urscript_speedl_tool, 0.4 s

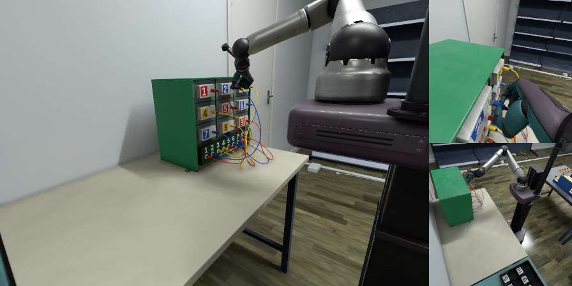R 102 64 1037, -36 86 37, 67 -4 74, 1, tips 21 35 106, 18 56 108, 7 45 62, -10 43 56, -22 42 51. Base. Camera 418, -1 31 95, 100 3 0

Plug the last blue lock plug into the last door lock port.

speedl(in_tool([-0.010, 0.001, -0.009, 0.00, 0.00, 0.00]), a=5)
rq_move(255)
set_thumb([-0.003, -0.021, 0.014])
set_index([-0.006, 0.018, 0.012])
set_middle([0.000, 0.000, 0.000])
set_ring([0.000, 0.000, 0.000])
set_little([0.000, 0.000, 0.000])
set_base([0.000, 0.000, 0.000])
